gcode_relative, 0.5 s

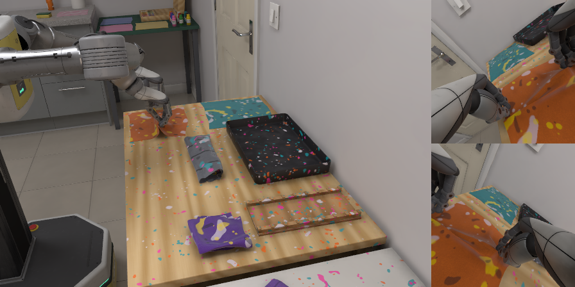R 553 -70 849, 1 2 -100, 100 1 2, 0, tips 20 57 129, 26 62 136, 6 55 132, -11 56 132. L 549 112 849, 1 -2 -100, -100 -2 -1, 0, tips 18 -47 134, 25 -58 136, 7 -55 135, -11 -55 131. Base. Camera 528 -1284 1427, 16 86 -49, 98 -20 -4

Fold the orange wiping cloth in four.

T1 M100 (thumb) 0.6 1.2 0.3
T1 M100 (ring) 0.0 -0.9 0.0
